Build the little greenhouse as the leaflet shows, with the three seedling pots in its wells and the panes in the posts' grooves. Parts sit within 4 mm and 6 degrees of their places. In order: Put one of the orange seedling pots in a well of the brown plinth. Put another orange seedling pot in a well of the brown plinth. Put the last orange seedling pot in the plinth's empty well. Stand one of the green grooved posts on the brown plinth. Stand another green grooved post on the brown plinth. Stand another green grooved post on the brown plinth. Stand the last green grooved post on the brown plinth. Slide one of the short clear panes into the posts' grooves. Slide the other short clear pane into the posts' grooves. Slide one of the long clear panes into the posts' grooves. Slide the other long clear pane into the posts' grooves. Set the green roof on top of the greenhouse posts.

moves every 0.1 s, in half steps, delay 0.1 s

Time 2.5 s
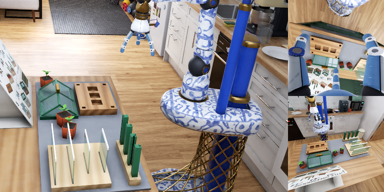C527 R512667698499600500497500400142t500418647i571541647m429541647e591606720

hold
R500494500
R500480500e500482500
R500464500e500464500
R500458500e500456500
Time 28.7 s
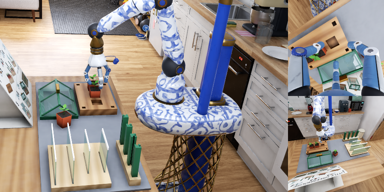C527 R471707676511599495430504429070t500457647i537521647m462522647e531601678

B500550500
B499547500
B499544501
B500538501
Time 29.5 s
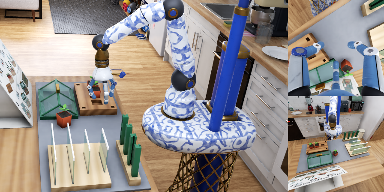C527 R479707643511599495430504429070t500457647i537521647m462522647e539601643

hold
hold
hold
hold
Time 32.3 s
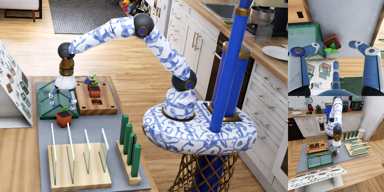C527 R438717635500600500466500406076t500454647i540523647m460523647e511618634

R501574501501498501500t500503500i498499500m502499500
R501562501i497498500m503498500
R500544503t500506499i492495499m508495499
R500522500t500501500i499499500m501499500
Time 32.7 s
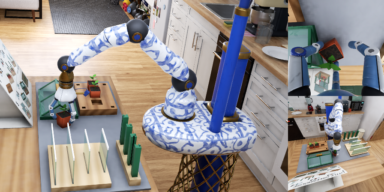C527 R438731635500600501468501405072t500456647i538522647m462522647e506624631

Rt500505499i495497499m505497499
Rt500499500i502501500m498501500
Rt500502500i498499500m502499500
Rt500504501i496498501m504498501
Ri496498501m504498501
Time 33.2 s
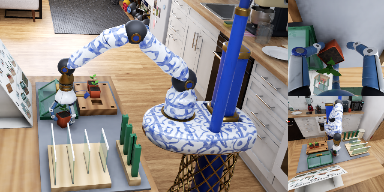C527 R438733635500600501468500405062t500460646i534519646m466519646e505625631

Rt500505500i496498500m504498500
Rt500499500i495497500m505497500
Ri495497500m501500500
hold
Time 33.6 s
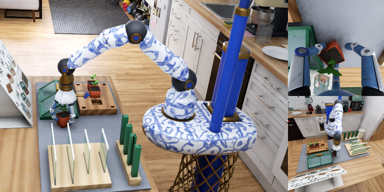C527 R438733635500600501468500405055t500462647i529517647m470518647e505625631

Ri495497500
Ri495497500
Ri495497500
Ri495497500
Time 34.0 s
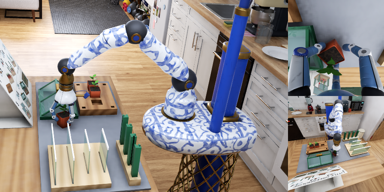C527 R438733635500600501468500405052t500461647i523513647m469518647e505625631

Ri495497500
Ri495497500
Ri495497500
Ri495497500
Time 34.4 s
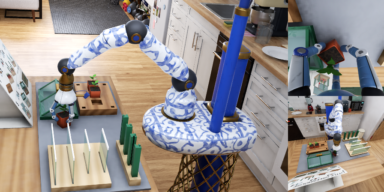C527 R438733635500600501468500405048t500461647i518510647m469518647e505625631

Ri497499500
Rt500504499i496498497m505496498
Rt500508498i493496495m509494497
Rt500510498i490494494m512492496
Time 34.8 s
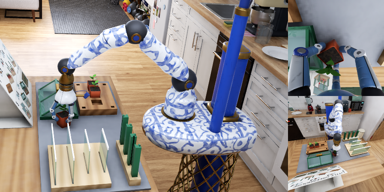C527 R438733635500600501468500405043t500462646i515509646m471517646e505625631

Rm511493497
hold
Ri492495496
hold
R500496500
R501478501
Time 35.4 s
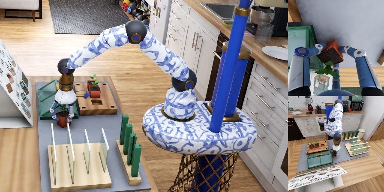C527 R438733635500600501468500405042t500463646i514508645m472517646e505625631

R503456503
R510430513500504500500
R517412525500508500500
R534418548500516500500
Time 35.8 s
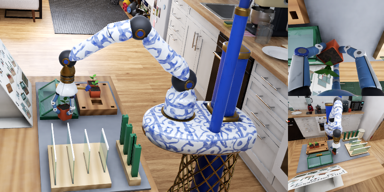C527 R439722637499600500466500406042t500463647i514508645m472517646e509620633

R550442569501522499500
R560474582501526499500i492496497
R565504587503530500500
R565522590503530500500
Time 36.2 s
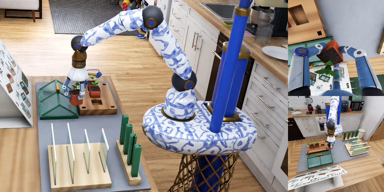C527 R451712652499600501450500413042t500463647i514508646m472517646e520611639

R565530587501528499500
R563534585501528499500e510492518
R558532580503526500500
R547524563503522500500
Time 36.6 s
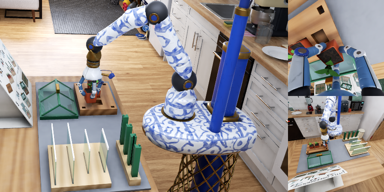C527 R465719671499600502433500426042t500463647i514508646m472517646e524607644

R531514542503514500500
R516506518
R506502506501502499500
hold
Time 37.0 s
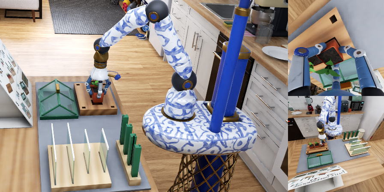C527 R471722678499600503427501432042t500463647i514508646m472517646e525607647

hold
R497504500501500501500
R494512500
R497522500501502501500
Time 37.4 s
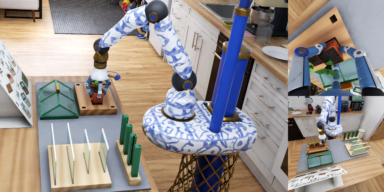C527 R470724678499600504426501432042t500463647i514508646m472517646e524607647

R499528501
R500528500
R500524500
R501514499
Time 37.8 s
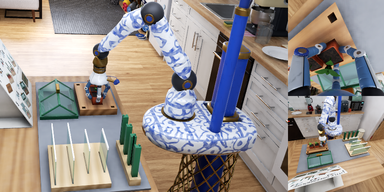C527 R470729679498600504426502433042t500463647i514508646m472517646e521609647

hold
Rt500509497i493497497
hold
Rt500507498i495498497m508494497
Rt500502500i498499499m503498499
Rt500499500i501500500m499500500
Rt500498500m499501500
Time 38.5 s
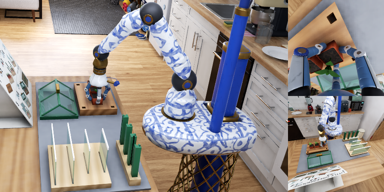C527 R470730678498600504426501433042t500463646i514508646m471518646e520610647

Rt500498500i502501500m499501500
Rt500498500i502501500m498501500
Rt500495500i507504500m495502500
Rt500492500i515509501m492504500
Rt500494500i519511501m495502500
Rt500499500
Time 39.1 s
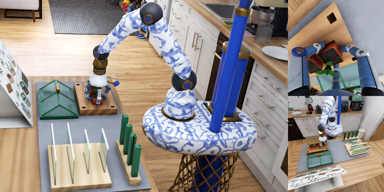C527 R470730678498600504426501433060t500455646i524514646m465521647e520610647

Rt500502500i509505500
Rt500504500
hold
hold
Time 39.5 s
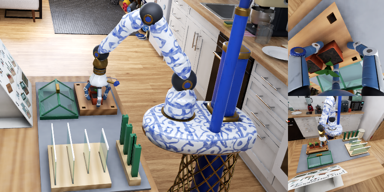C527 R470730678498600504426501433069t500456646i536521647m463521647e520610647

hold
R500478500t500502500i497498500m502499500
R500452500t500508500i492496500m507496500
R501420496500502500500t500512500i489494500m510494500
R506400486499506499500t500508500i494497500m507496500
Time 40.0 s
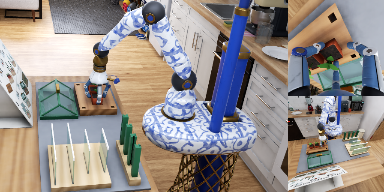C527 R470725679498600504426501433064t500460646i534520647m465520647e523608647

R518402459499516499500i495497499m505497499
R532418431500528500500t500501500i498499500m501499500
R541448408499536499500t500501500m501499500
R546470394497540500500t500505499i495497499m505497499
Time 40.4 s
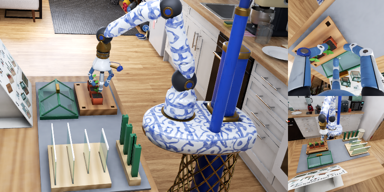C527 R474706670498600504418500442047t500468646i526516646m473516646e541600646

R549484391497542500500t500501500i500499500m500501500
R552488388497544500500t500503499i496497498m504498499
R550490389497544497500t500500501i501501501m500500501
R550490387497544497500t500502499i497498499m503498499
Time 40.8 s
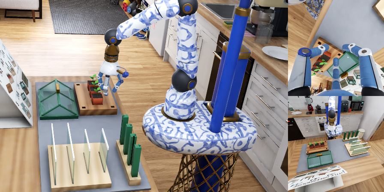C527 R484701647498600503405499470042t500471646i524514646m475515646e555597649

R552490388496544499500t500505499i493496498m507496498
R552490391496544499500t500499500i502501500m499500500
R550490392496544499500t500498501
R546492397497542500500
